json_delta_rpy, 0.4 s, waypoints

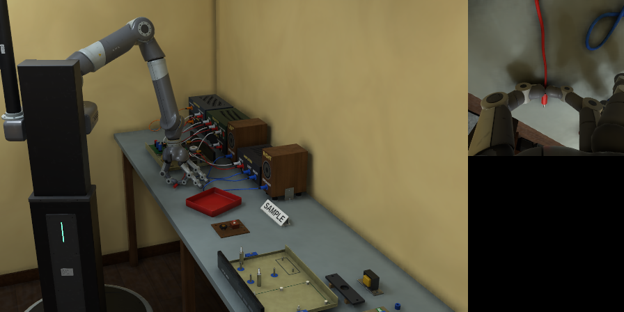R 220 -407 806, -10 -6 -99, -34 -94 9, 0, tips 0 -14 157, 30 124 157, 0 9 159, -30 120 161. Base. Camera -2178 -606 1860, 93 -2 -36, -2 -100 0

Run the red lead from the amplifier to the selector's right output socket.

{"arm": {"position": {"x": 0.4, "y": -0.1, "z": 22.2}, "thumb": {"thumb_x": 0.0, "thumb_y": 3.3, "thumb_z": -1.4}, "index": {"index_x": 0.0, "index_y": -12.0, "index_z": 9.5}, "middle": {"middle_x": 0.0, "middle_y": -5.5, "middle_z": -2.5}, "ring": {"ring_x": 0.0, "ring_y": -4.4, "ring_z": 3.5}}}
